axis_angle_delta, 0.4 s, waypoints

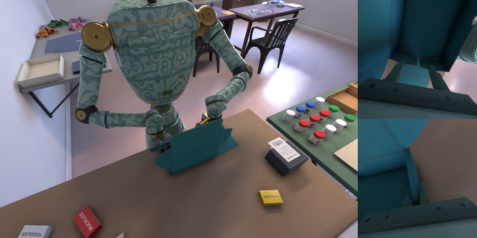R 420 -126 24, 53 1 -85, 1 -100 -1, 10. L 415 114 80, 1 1 -100, -100 -2 -1, 63. Base. Camera 812 -208 723, -64 26 -72, 39 92 -2

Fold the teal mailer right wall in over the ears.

right position: 0.2 0.0 -1.0; rotation: 0.07 -1.00 -0.01 0.5; gripper: 0.5
left position: 0.0 0.0 -0.2; rotation: 0.23 0.95 0.19 0.2
